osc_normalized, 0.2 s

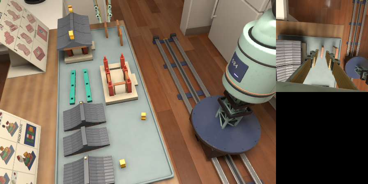R 753 -479 128, 0 0 -100, -100 8 0, 36. Camera 820 652 771, -15 -63 -76, -97 23 0

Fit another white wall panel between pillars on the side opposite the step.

[0.001, 0.006, -0.042, 0.000, 0.000, 0.000, 0.59]
